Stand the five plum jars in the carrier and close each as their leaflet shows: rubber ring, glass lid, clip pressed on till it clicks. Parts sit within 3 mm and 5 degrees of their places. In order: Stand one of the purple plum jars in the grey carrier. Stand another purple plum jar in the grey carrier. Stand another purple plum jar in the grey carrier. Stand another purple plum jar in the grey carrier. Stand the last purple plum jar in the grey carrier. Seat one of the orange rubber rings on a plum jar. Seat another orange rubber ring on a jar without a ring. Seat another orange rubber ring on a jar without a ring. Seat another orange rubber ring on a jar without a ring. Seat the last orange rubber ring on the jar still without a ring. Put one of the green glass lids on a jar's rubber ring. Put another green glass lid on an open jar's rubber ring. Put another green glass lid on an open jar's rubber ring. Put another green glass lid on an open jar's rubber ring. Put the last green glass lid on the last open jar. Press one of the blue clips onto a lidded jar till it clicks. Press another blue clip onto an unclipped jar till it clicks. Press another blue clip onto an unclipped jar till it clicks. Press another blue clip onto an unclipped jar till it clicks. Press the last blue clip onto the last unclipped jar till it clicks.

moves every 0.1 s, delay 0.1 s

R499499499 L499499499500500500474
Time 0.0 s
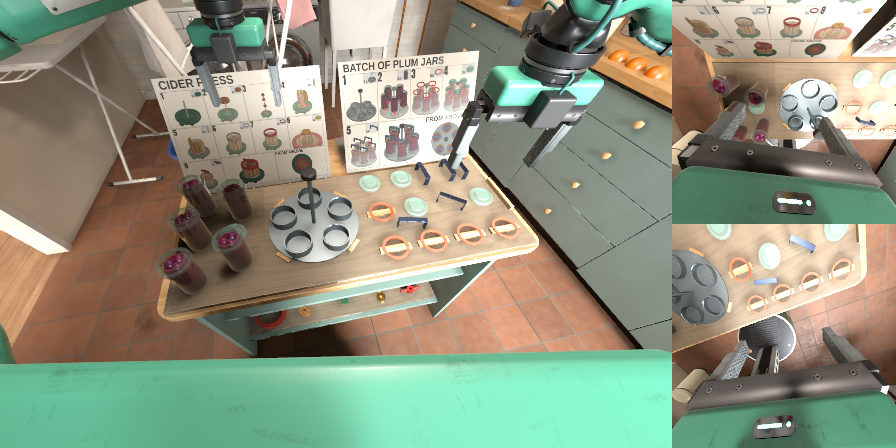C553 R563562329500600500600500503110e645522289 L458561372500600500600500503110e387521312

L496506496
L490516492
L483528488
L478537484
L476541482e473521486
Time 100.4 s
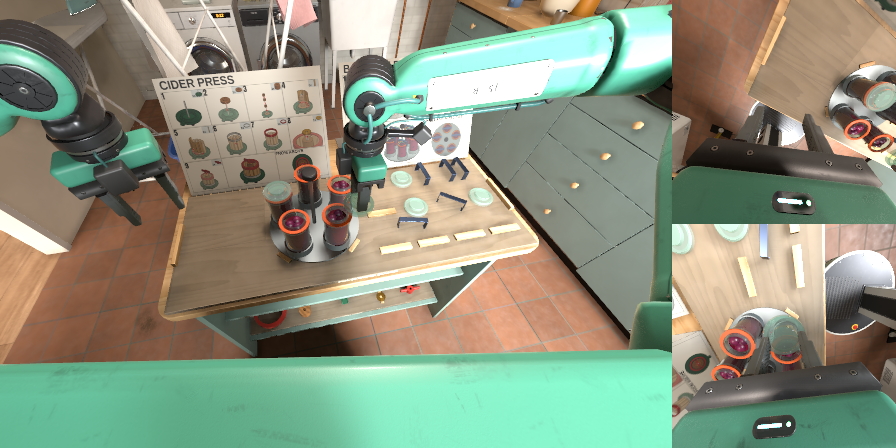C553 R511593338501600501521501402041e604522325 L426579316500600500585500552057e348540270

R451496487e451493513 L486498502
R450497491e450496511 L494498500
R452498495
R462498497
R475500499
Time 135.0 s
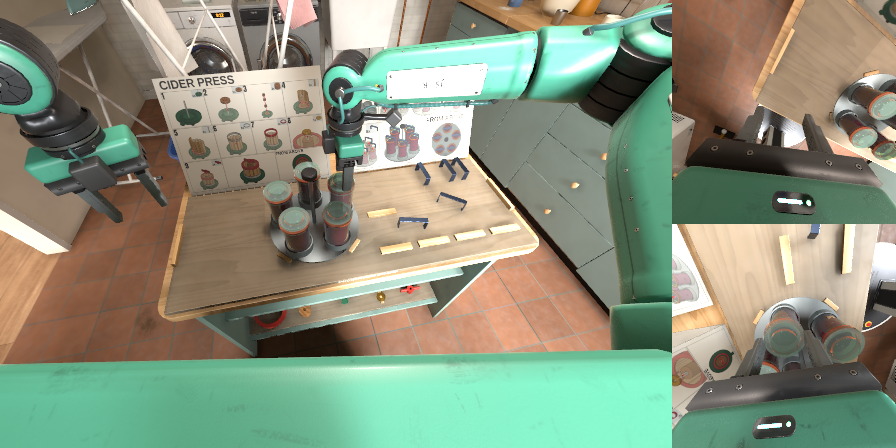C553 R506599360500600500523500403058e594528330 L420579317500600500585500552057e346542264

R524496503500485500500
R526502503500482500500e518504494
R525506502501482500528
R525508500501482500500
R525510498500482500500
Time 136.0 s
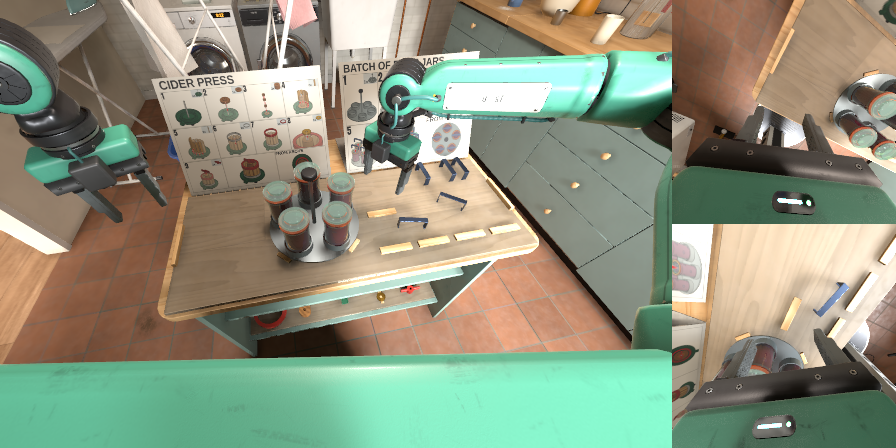C553 R531603361500600501574500433086e615534323 L420579317500600500585500552057e346542264

R522511490500482500500e519507489
R521511489500482500500e517505489
R520510488500482500500
R520511486500483500500
R519512486500483500500
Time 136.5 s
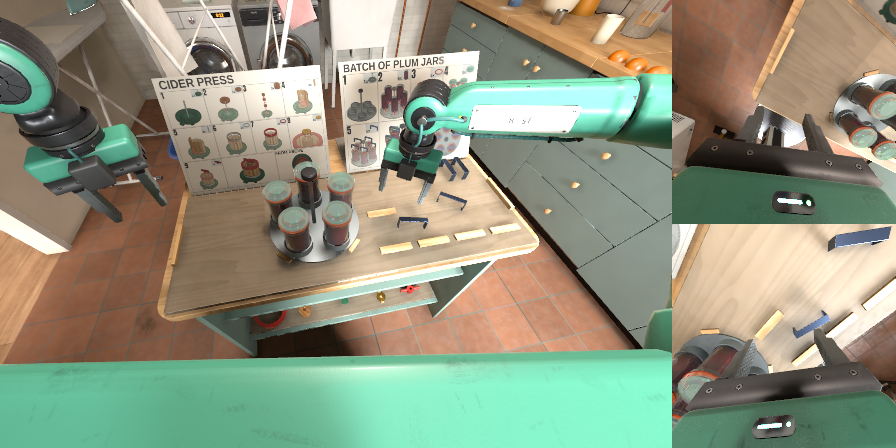C553 R542609356500600501592500461086e625537317 L420579317500600500585500552057e346542264

R518513486500482500500
R516513486500483500500
R511510489500487500500
R507507493500492500500
R504504496500496500500
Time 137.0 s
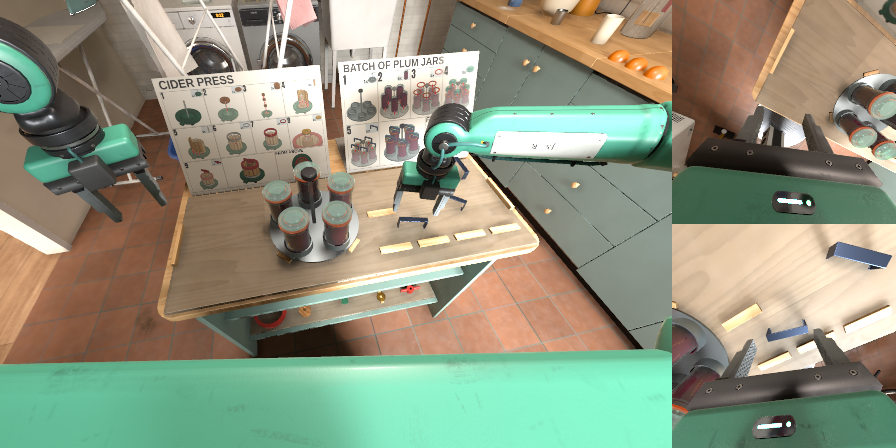C553 R550616350500600501600500490086e633542311 L420579317500600500585500552057e346542264

R502502497500498500500
hold
hold
hold
R500505499500497499500
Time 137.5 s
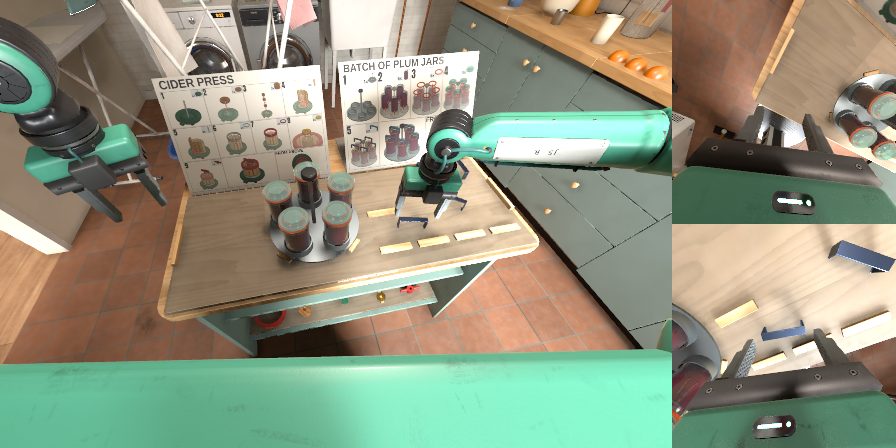C553 R551618349500600501600500495086e634542310 L420579317500600500585500552057e346542264

R500510499500494499500
R500512500500495500500
R500511500e497502503
R500509499
R500506499
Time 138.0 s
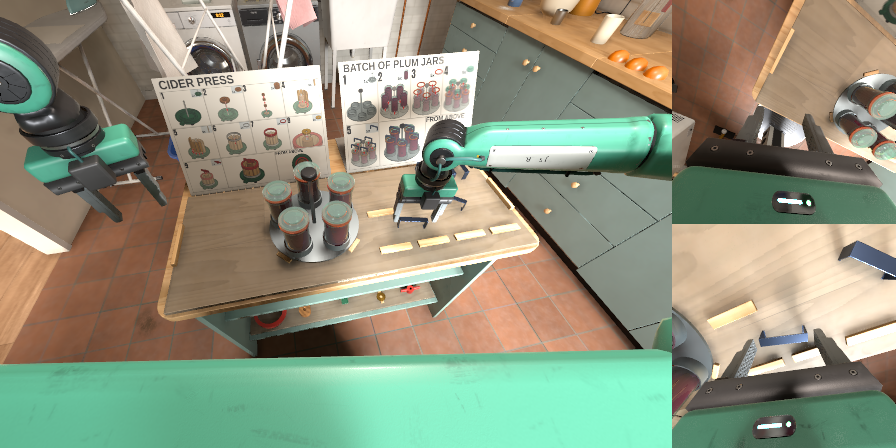C553 R551622349500600500600500501086e633544311 L420579317500600500585500552057e346542264

R500504499
hold
R500500499
R500499499500500500460
hold
hold
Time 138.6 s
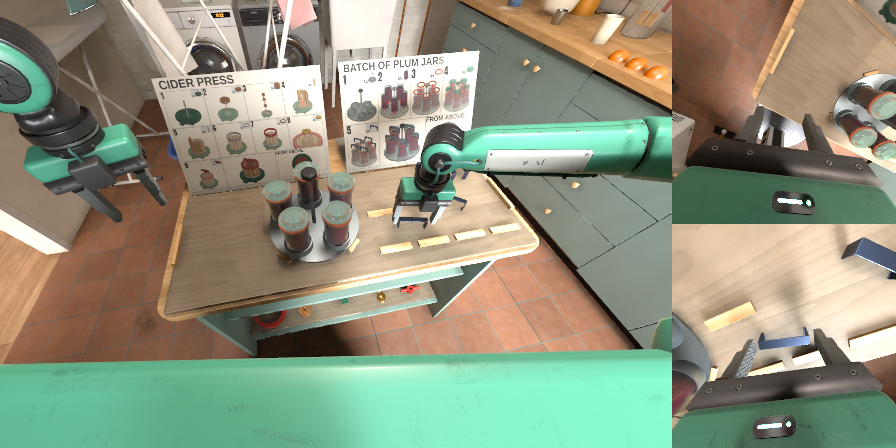C553 R551625349500600501600500501086e633545311 L420579317500600500585500552057e346542264

hold
R500497499
R497487499
R492475498500499500500
R481466496500498500500
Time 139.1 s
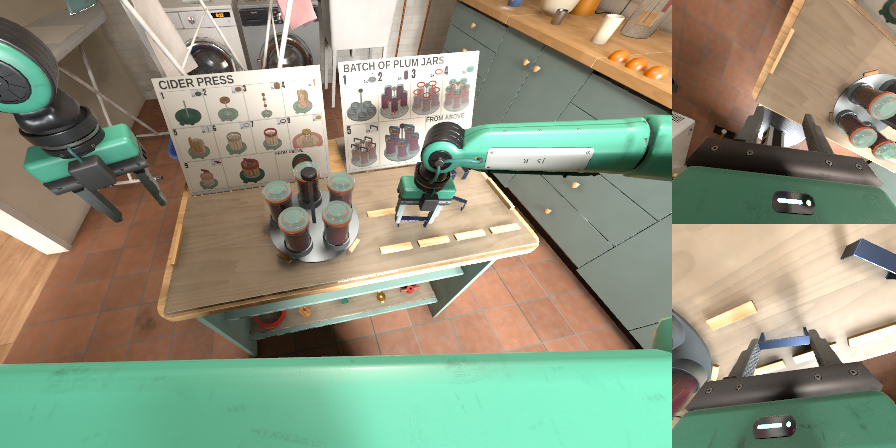C553 R551624349501600500600499501071e633544311 L420579317500600500585500552057e346542264

R471461494500497500500
R465462491500497500500
R462464489500497500500e472478517
R462466486500497500500
R462466485500497500500
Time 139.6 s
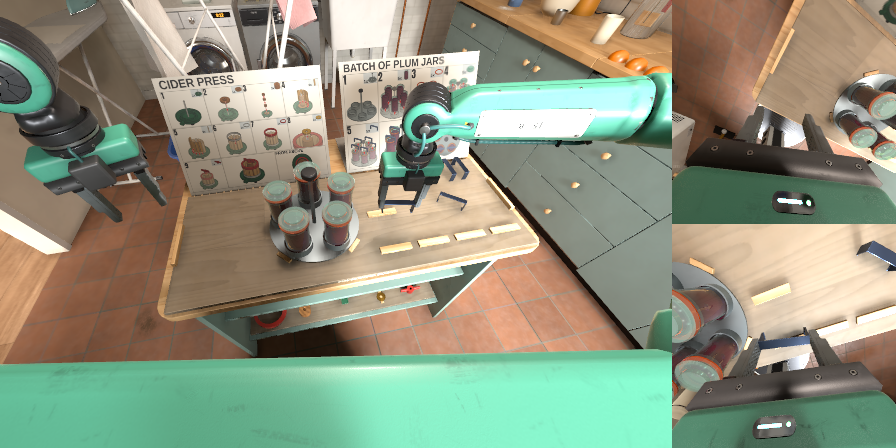C553 R535604346500600501600500506071e623534317 L420579317500600500585500552057e346542264

R461468483500497500500
R460472483500497500500
R457477483e461482514
R454481485499498500500e457484514
R452483489500497500500e454487514
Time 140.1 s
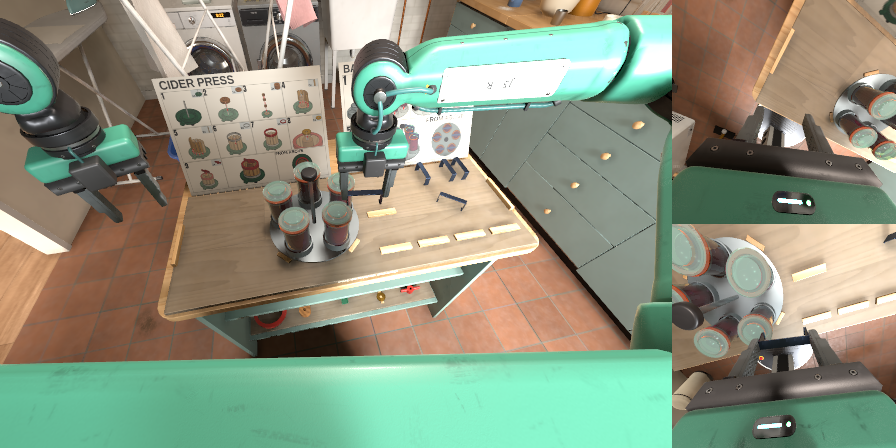C553 R513588337501600501599499510071e605524325 L420579317500600500585500552057e346542264

R451484493500497501500e453490512
R451484500500497501500
R452484508500497501500
R454487517500497501500
R457493524501497501500
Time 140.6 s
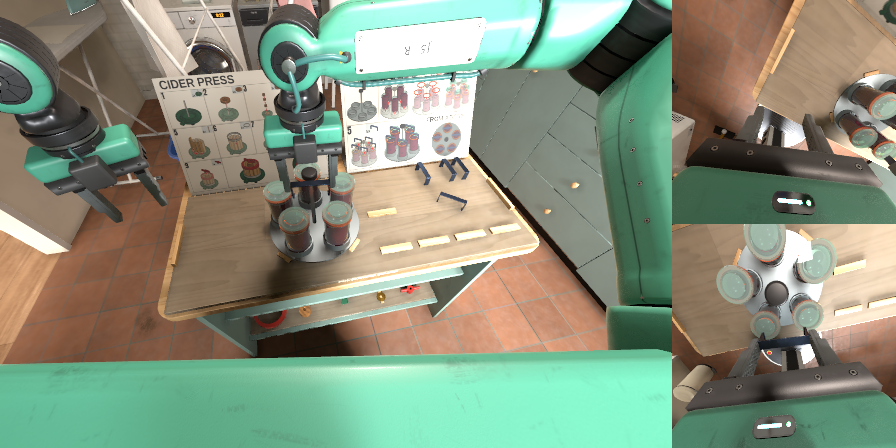C553 R487579335501600500599499516071e579518331 L420579317500600500585500552057e346542264

R465509526501497500500
R474524524501497500500e469516506
R486528516e482516505
R495523507501499501500e493513504
R501515501501499501500
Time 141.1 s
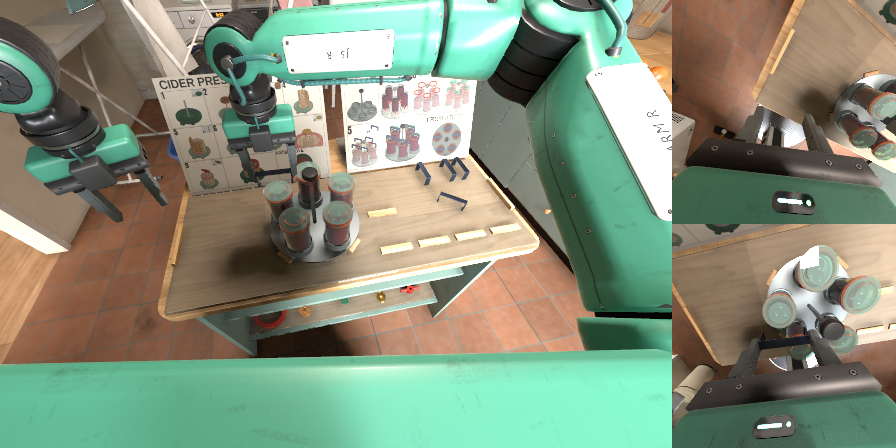C553 R470586347501600500598499521071e562524333 L420579317500600500585500552057e347542264

R502509499
R501505499
hold
R501500500
hold
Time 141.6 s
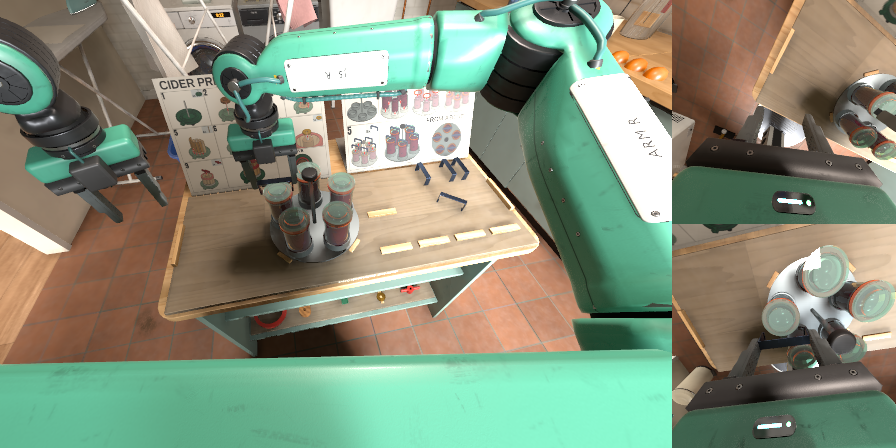C553 R469591347501600501598499522071e561527334 L420579317500600500585500552057e346542264

hold
hold
R500508499
R499516499
R499517499
